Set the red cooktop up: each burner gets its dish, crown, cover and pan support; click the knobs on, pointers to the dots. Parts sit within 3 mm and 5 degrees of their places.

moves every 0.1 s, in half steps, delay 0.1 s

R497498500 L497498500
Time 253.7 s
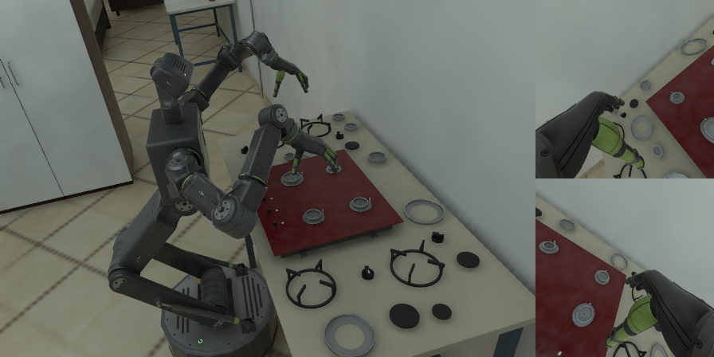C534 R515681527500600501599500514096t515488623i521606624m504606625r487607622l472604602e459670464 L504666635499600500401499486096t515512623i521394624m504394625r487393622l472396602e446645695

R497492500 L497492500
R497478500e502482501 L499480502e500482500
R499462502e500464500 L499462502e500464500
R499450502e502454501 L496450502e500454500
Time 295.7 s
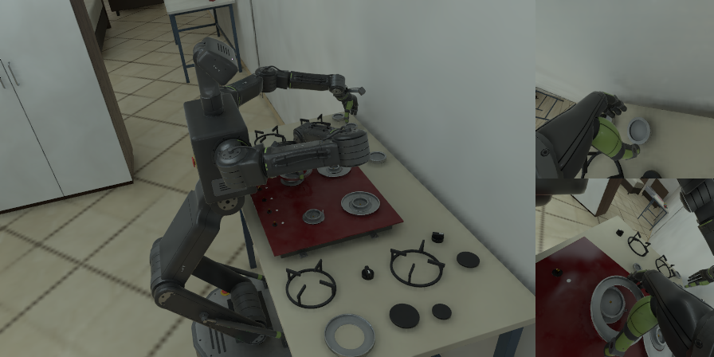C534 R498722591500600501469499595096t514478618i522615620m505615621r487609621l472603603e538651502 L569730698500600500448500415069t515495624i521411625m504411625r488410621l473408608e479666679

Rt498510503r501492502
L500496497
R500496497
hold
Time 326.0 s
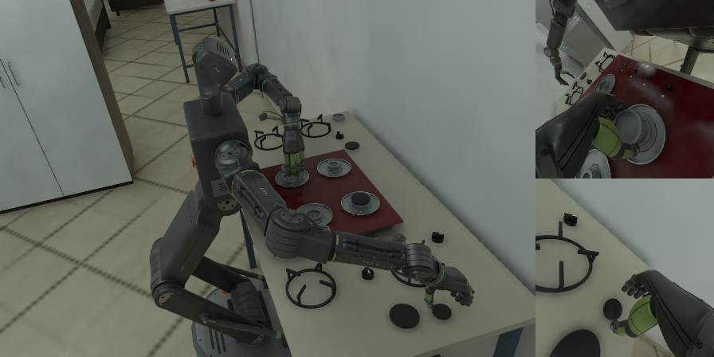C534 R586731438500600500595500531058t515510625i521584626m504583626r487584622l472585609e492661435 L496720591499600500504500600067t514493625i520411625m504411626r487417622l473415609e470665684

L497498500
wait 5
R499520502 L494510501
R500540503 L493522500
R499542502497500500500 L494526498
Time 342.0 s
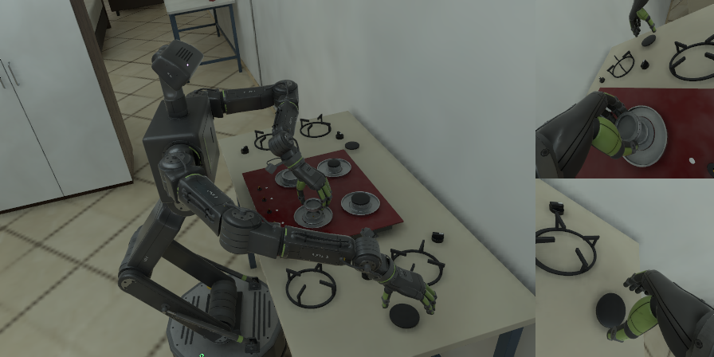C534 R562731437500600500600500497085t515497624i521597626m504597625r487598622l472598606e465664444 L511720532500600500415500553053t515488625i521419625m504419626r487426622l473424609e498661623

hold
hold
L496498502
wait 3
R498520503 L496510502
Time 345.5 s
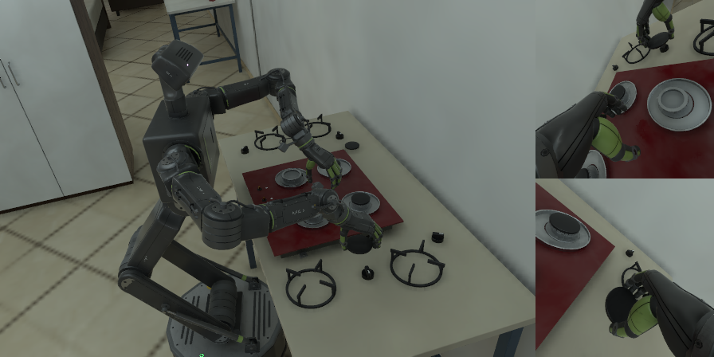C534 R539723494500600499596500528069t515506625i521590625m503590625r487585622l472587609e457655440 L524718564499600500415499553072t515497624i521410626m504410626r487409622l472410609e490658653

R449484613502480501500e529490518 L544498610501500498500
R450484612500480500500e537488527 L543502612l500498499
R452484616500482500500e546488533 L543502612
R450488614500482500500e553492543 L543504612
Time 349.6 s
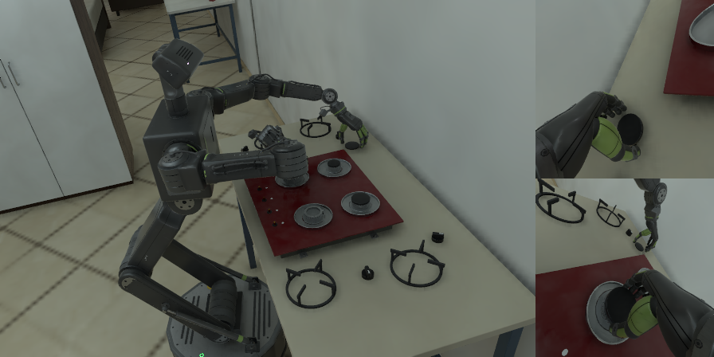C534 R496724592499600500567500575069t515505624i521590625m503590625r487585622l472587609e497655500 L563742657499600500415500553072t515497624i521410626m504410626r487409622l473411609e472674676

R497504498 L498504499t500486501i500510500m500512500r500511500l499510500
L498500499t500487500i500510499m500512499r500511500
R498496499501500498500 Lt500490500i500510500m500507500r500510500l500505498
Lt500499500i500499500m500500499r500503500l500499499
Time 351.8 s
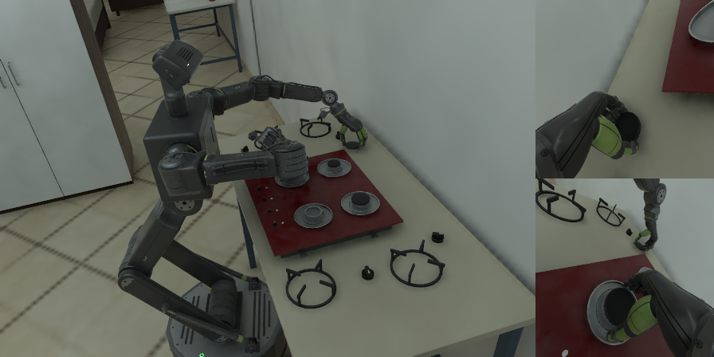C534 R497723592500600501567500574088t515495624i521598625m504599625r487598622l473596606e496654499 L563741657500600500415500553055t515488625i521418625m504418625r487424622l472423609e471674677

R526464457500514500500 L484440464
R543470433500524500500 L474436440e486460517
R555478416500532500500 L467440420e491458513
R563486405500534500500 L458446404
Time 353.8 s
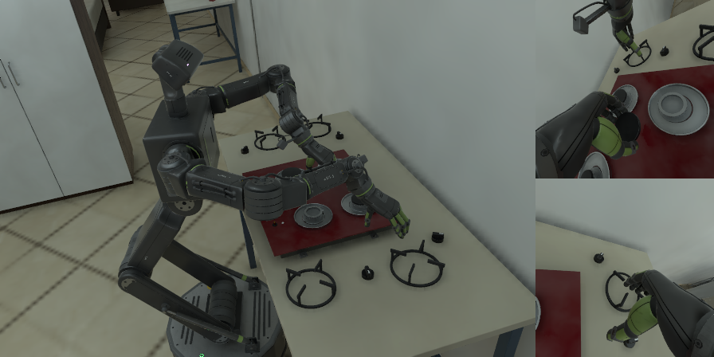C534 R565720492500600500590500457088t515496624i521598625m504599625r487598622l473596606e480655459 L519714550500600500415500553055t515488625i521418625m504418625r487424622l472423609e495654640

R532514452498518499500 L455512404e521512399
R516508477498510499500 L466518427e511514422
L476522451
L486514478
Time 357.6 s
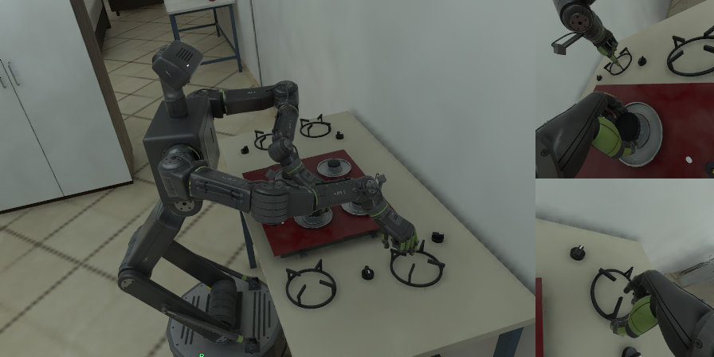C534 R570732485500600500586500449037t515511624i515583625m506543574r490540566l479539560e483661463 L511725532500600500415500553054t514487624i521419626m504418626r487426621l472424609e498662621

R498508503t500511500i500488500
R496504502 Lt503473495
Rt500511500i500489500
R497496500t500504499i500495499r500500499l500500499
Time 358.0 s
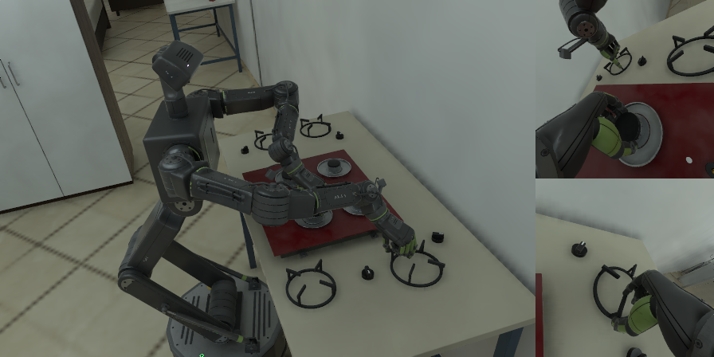C534 R570734486500600500586500449027t515517625i515575626m506543574r490540566l479539560e483662463 L511725532500600500415500553054t514487624i521419626m504418626r487426621l472424609e498662621

Rt501513498i502485497m501500497r500500497l501500497
R499498502t502523494i503476493
Rt502524494m500500497r500500497l501501497
R498496503t502527494i503474493m500500497r500500497l501500497
Rm500500497r500500497
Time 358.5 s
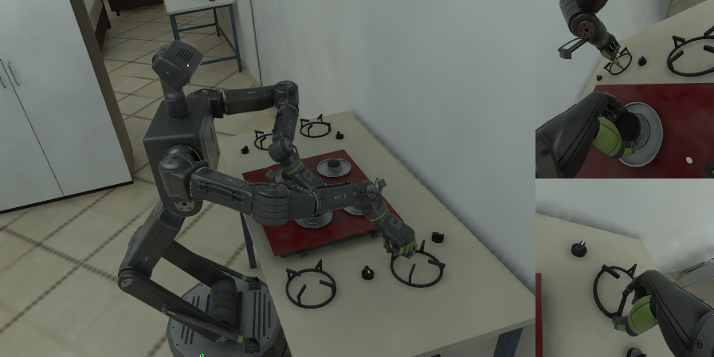C534 R570734485500600500586500449026t515518624i516573625m506543570r490540562l479539556e483662463 L511725532500600500415500553054t515487624i521419626m504418626r487426621l472424609e498662621

Rm500500497r500500497l500500498 L498498503
Rm500500497r500500497l500500498
hold
Rm500500497r500501498l500501498
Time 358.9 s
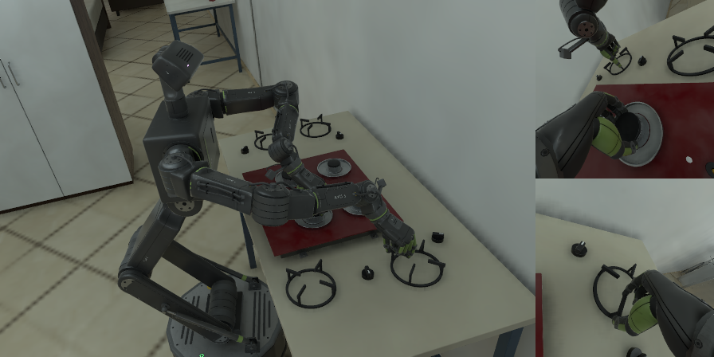C534 R570734486500600500586500449026t515518624i516574625m506543566r490540559l479539553e483662463 L511725532500600500415500553054t515487624i521419626m504418626r487426621l472424609e498662621

L497500500
L497504500t503475496i499513499m500511498
R496488502m500501498r500501499l500501499 L498504503t501489499i500506500m500505499
R495476504 L498498503t500501500i500499500m500499500r500499500
R486458512 L498490503t499503500i500498500m500497500r500497500l500497500
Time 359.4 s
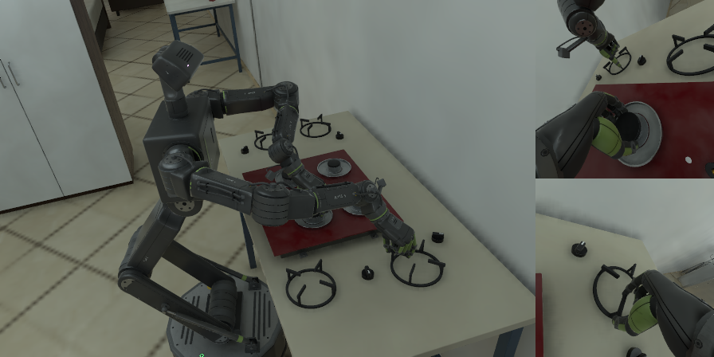C534 R570733486500600500586500449026t515518624i516574626m506544564r490541557l478541552e483661463 L511726532500600500415500553055t516488625i521418626m504418626r487426621l472424609e498662621

R472444522i502473492m500501499r499501499l500501499 L498478503t499504500i500496500m500495500r500495500l500495500
R450436538e482464480 L498468520t500511500i500490500m500490500r500484500l500484499
R429436555e484458484 L496464546t500508500i500493500m500493500r500485500
R415444567 L496468578
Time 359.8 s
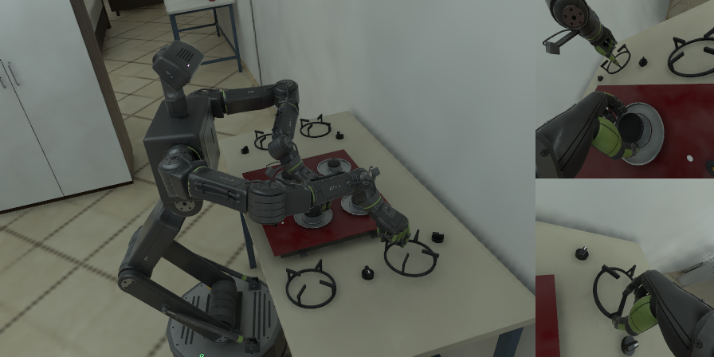C534 R562722491500600500586500449026t515518624i514574625m506545562r490542556l478542551e479654458 L511721535500600500415500553071t515496625i521410626m504410626r487415622l472411609e498658626

R406454576498500499500 L493480603e481484599
R403460578 L493486620e468484617
R400466578 L491490626t500499500e455490625
R399472580 L490492628t500499500e440494625
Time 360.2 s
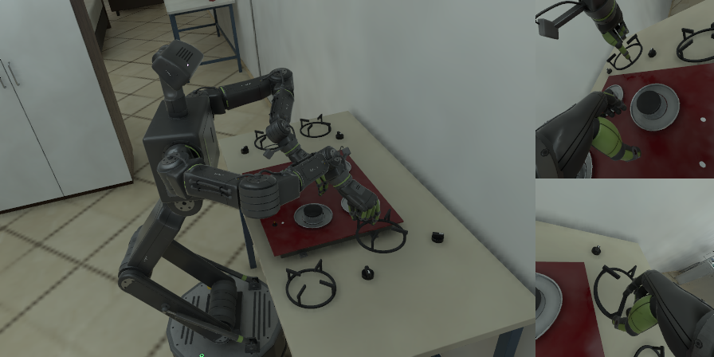C534 R540712509501600500586499449026t515518624i514574625m506545562r490542556l478542551e477648457 L509717561500600500415500553075t515498625i521409626m504408626r487409621l472407608e491655651

R399476580498500499500 L487494628e426496621
R399482580 L486498630e411500618
R397486582 L484496629502498501500
R400494578498500499500 L481498629
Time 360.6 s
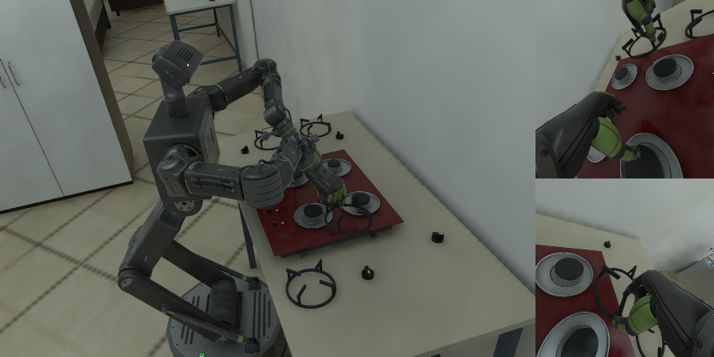C534 R521709524502600499586498449026t515518624i514574625m506545562r490542556l478542551e482645465 L507717585500600500415500553074t515498625i521409626m504408626r487409621l472407608e472655677

R405504575e542486579 L481500629
R423514560e533474580 L479500630
R443524543e526486567 L477500629
R467520523 L475502625
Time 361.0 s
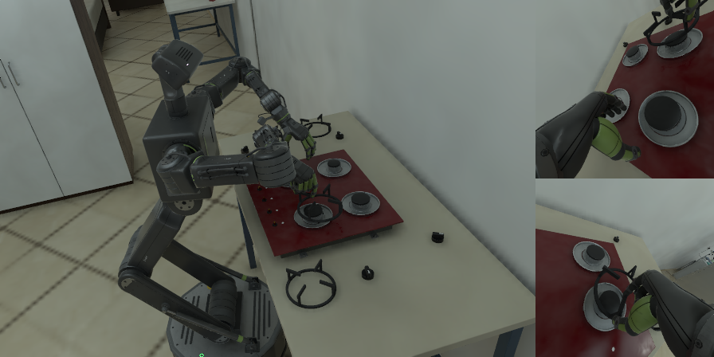C534 R502712539503600498586497449026t515518624i514574625m506545562r490542556l478542551e489642480 L502717617500600500415500552074t515498625i521409626m504408626r487409621l472407608e442659694

R488508506 L473502623
L473502623
R498498496 L470504624
R498498499498500499500 L468506624e397524490
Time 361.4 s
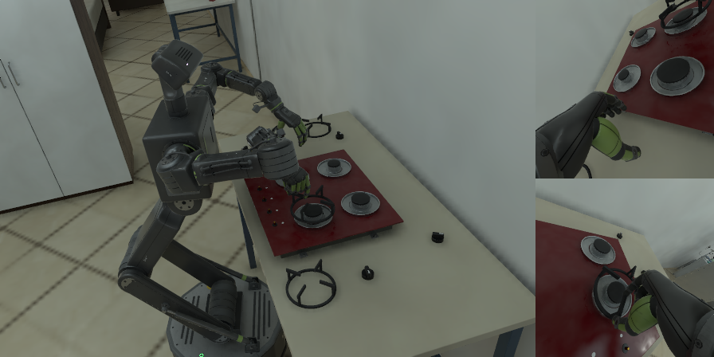C534 R501713540502600499586497449026t515518624i514574625m506545562r490542556l478542551e490642482 L498718640500600499414500552074t515498625i521409626m504408626r487409621l472407608e413664697

L466508623e412524486
Rt501526493r500501499 L467508619e430520484
L466510613e444516485
R498496496 L471512592
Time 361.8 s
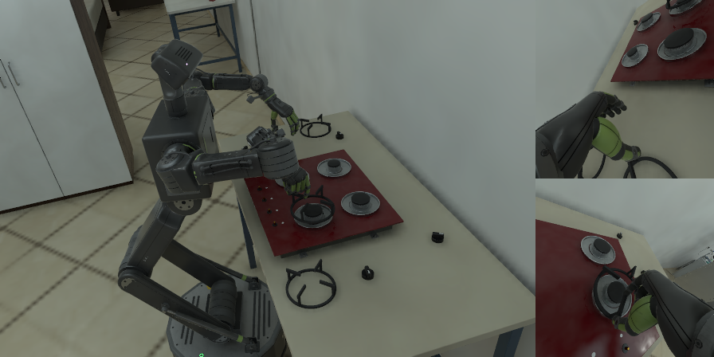C534 R501713540502600498586497449026t515518624i514574625m506545562r490543556l478542551e490643482 L491720667500600499414500552074t515498625i521409626m504408626r487409621l472407608e396669694

L478516568
L486512540
L494504515
hold
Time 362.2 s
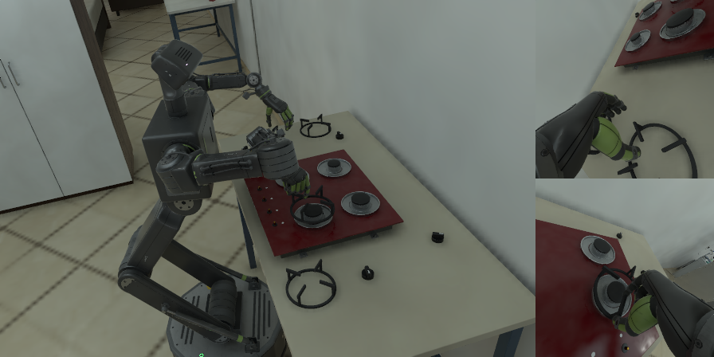C534 R500713540502600498586497449026t515518624i514574625m506545562r490543556l478542551e490642482 L487723680500600500414500552074t515498625i521409626m504408626r487409621l472407608e393669693

hold
hold
hold
hold
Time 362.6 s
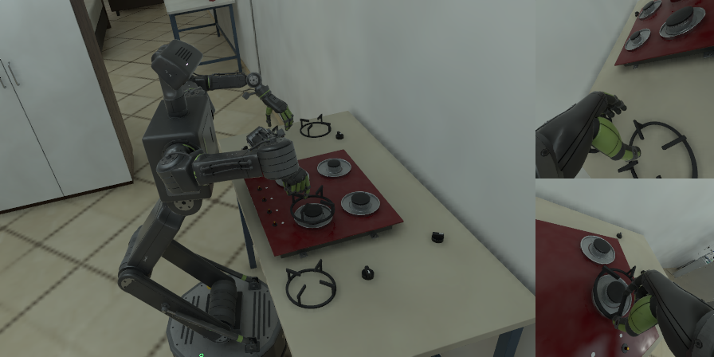C534 R501713540502600498586497449026t515518624i514574625m506545562r490543556l478542551e490642482 L487723680499600500415500552074t515498625i521409626m504408626r487409621l472407608e393669693

hold
R501498496t501525494 L499496494
R499498494
hold
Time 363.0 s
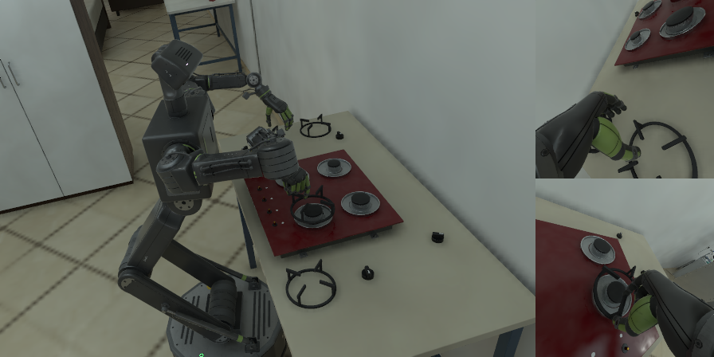C534 R501713540502600498586497449026t515518624i514574625m506545562r490543556l478542551e490642481 L487723680500600500415500552074t515498625i521409626m504408626r487409621l472407608e393669693

L500498497
hold
hold
Li500499500m500501499
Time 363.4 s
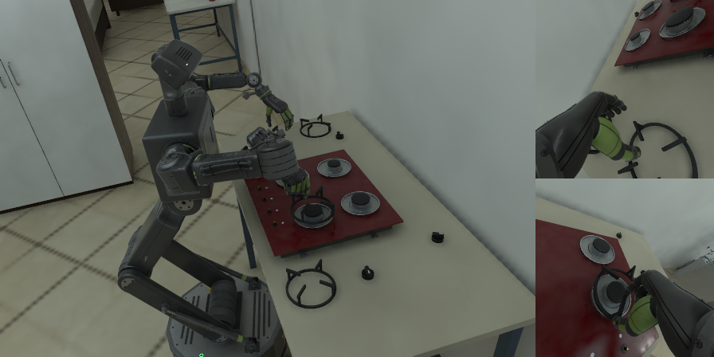C534 R501713540502600498586497449026t514518624i514574625m506545562r490543556l478542551e490643481 L487723680499600500415500552074t515498625i521409626m504408626r487409621l472407608e394669693

Lt500503500i498495500m500515496r500507500l500501500
Lt500509500i496490500m501535482r501531491l502519503
Lt500512499i495488498m501541464r502549467l506545491
Lt500511499i496492498m502531455r503541450l507552465
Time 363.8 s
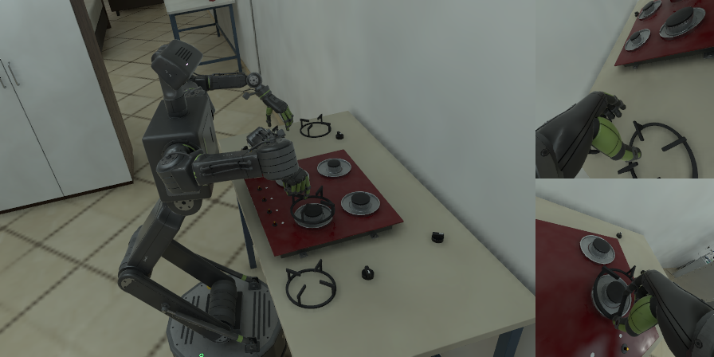C534 R501713540502600498586497449026t514518624i514574625m506545562r490543556l478542551e490643481 L487723680499600500415499552072t515504625i518400626m505435614r488430617l473419610e394669693

Ll504531451
Lr501503481l500509464
Lm500500496r500500496l499498485
Lr500499495l500499495
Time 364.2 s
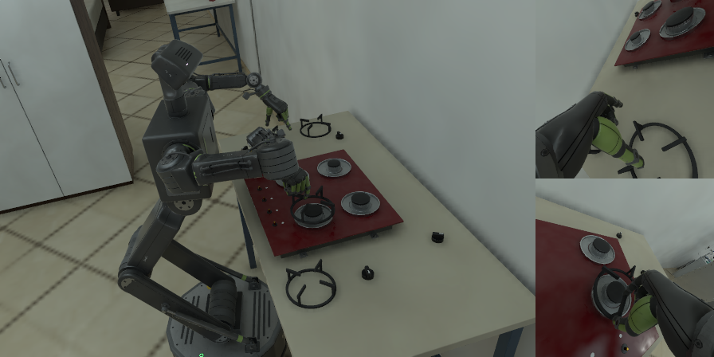C534 R501713540502600498586497449026t514518624i514574625m506545562r490543556l478542551e490642481 L487723680500600500415500552071t515512623i515395624m506457575r490461571l478462563e394669693

R498498499 L497506498t500484501i500512501m500500499
R498502499500500497500 L498524496
R500504500 L498528496499500502500t500486501i500513501
R499504502498500496500 L497516498t500489500i500512500
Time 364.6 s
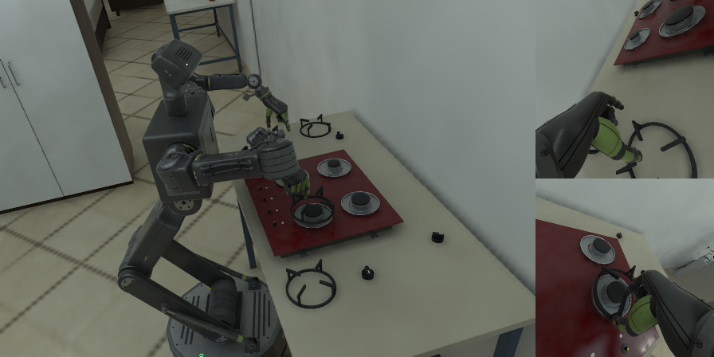C534 R501714540503600498586496449026t514518624i514574625m506545562r490543556l478542551e490643482 L487726679499600500415499552051t515498624i515407625m506457574r490460566l478461559e394669693

R497502500 L498504499i500509500r500500499
R497502500e502490511 L500502497t500495500i500503500r499500500
R498506499500500497500e501484513 L498510496t500494500i500505500r500500499
R498510499e502486514 L497522498t501485499i501515499m500500497r500500498l501499498
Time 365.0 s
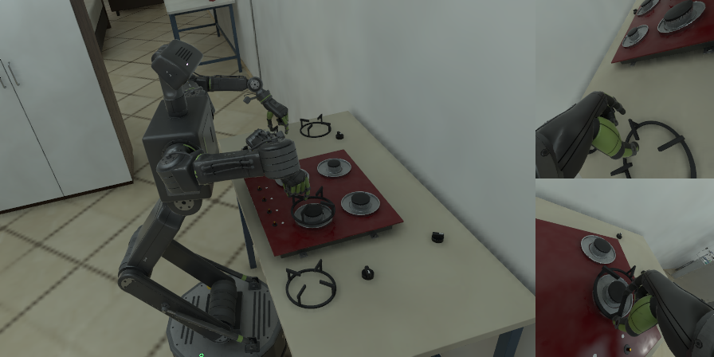C534 R501715540504600497586495449026t514518624i514574625m506545562r490543556l478542551e491642484 L487728679499600499415499552039t515489625i515416625m506457574r490460566l478461559e394669693

R498512499e503496512 L498526499t500496500i500506500m500500499r501500500l501500500
R500512497e503502510 L501520498t500505500i500496500m500500501r500500501
R500514497 L498514499t500497500i500504500
R498514499 Lt500491499i500511499m500500499r500500499l500500499
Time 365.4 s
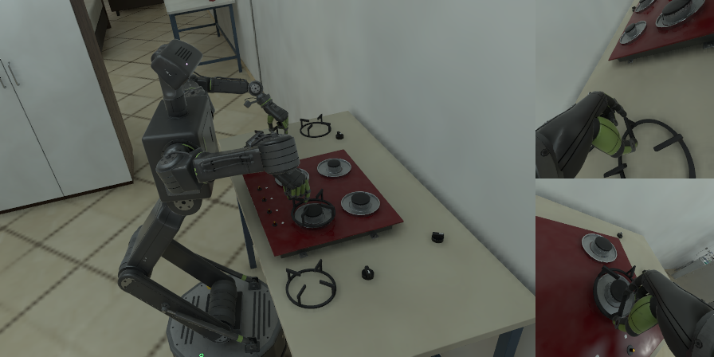C534 R501718540505600497586494449026t514518624i514574625m506545562r490543556l478542551e491642486 L487734679499600499415499552033t515486625i515421625m506457574r490460566l479461559e395669694

R498508499 Lt501488499i501513499m500500497r500500497l500500498
R498502499 Lt501489498i501511498l500500497
Lt500487498i501512498m500500497r500500497
L500498497t501486498i501514498m500500497l500499498
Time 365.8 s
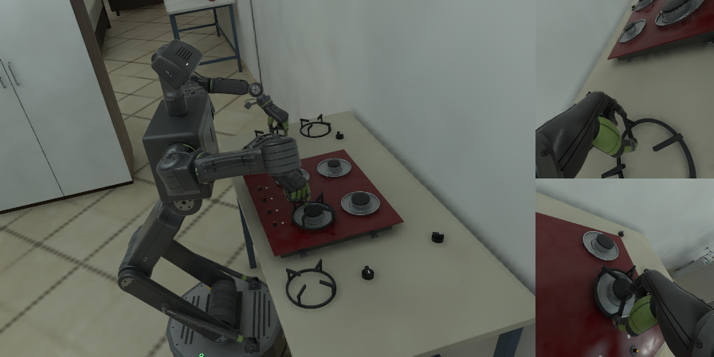C534 R501721541505600497586494449026t514518624i514574625m506545562r490543556l478542551e492643486 L487734680499600499415499552027t515483624i515425625m506457571r490460563l479461557e395669694

Lt501485497i502515497m500500497r500499498l500499498
Lt501484497i502516497r500499498
L498496499t501482497i502517496m500499498l500499498
Rt500525494 Lt501481497i501518496m500499498r499499498
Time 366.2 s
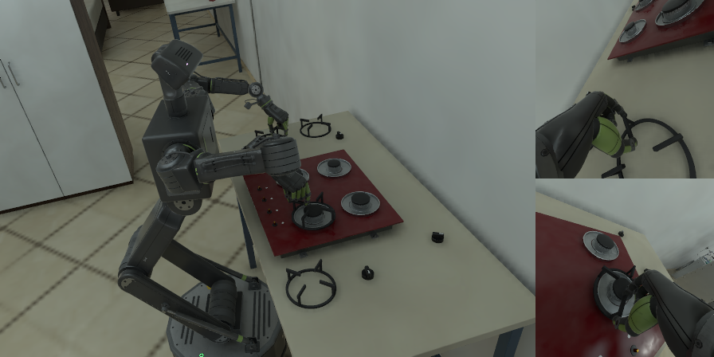C534 R501721541505600497586494449026t514518624i514574625m506545562r490543556l478542551e492643486 L487734679499600499415499552026t515482624i515426626m506456568r490459560l479460554e395669694

Lt501480496i502519495
hold
Lt502478495i503521495m500500499r500499498l500500499
R498498496 L498492496t502477495i503522495m500500498
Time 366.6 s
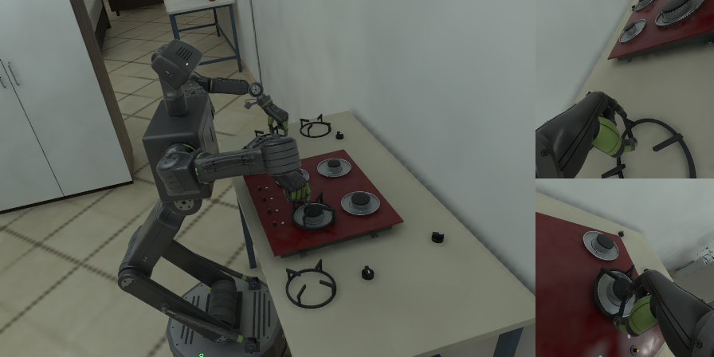C534 R501721541505600497586494449026t512518624i514574625m506545562r490543556l478542551e492643486 L487734680499600499415499552027t515482624i515426625m506456566r490458559l478459553e395669694

R498504496 L500482493t502476494i503523494
R497506498t504525494 L510470483t502474494i503524494l501499499
R498506499 L522462466t502473493i502525493m500500499r500500499
L536460447e535496510
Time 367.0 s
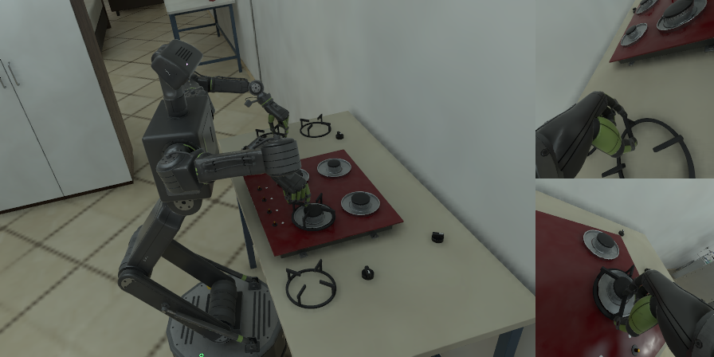C534 R500722540505600497586494449026t513518624i514574625m506545562r490543556l478542551e492644486 L489729676499600499415500552026t515482624i516426625m506456564r490458557l479458552e397668694

R500500497 L546456432e552494513
Rt501513498i502486497 L555454419502500501500
Rt499500500i500499500 L560456413
R498492499t500498500i500502500 L562460409
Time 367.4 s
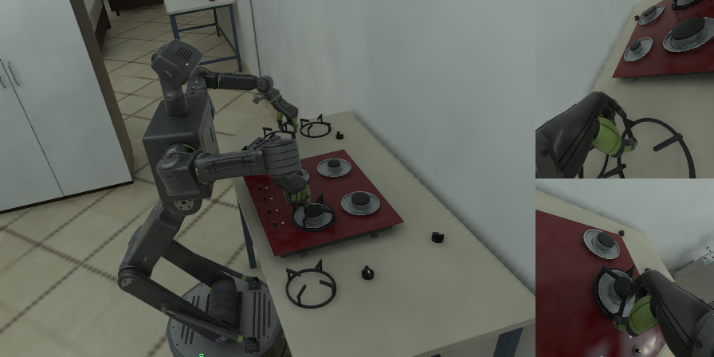C534 R501722540505600497586494449028t513517624i514574625m506545562r490543556l478542551e492645486 L501721660498600500415499552026t515482624i515426625m506456564r490458557l479458552e411665697

R497482498t500496500i500504500 L562462409
R499470487t501492500i500510500m500499503r500499502l500499501 L564464408502498501500
R502462470m500499506r500498506l501497503 L564468408
R508464444502500501500t502497500i501504500r500499505l500499504e466472434 L565468406e610468478
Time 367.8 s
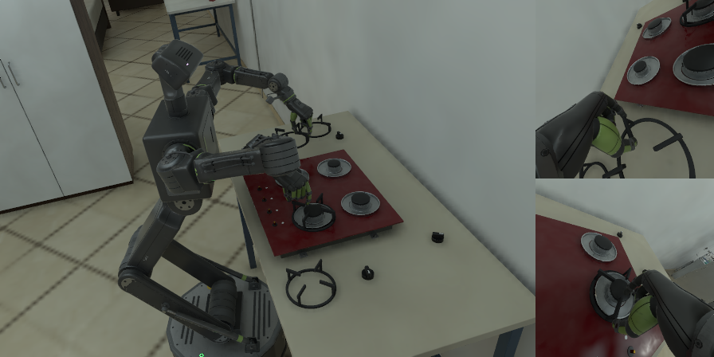C534 R501717538506600497586494449039t514510624i514583626m506544565r490541558l478541552e490641482 L515714641498600501414498552026t515482624i515426625m506456564r490458557l479458552e434660696

R512474418m500500506r500499503l501499503e450478405 L562470407e608466466
R513482399500500503500t501502500m500500506r500498503l501499505e433492388 L562472407e608468459
R516490391500500503500i500499500m500499505r500498504l501499504e418502380 L563476405e605472450
R519494388502500501500l500500504e407514386 L565478406e600474439
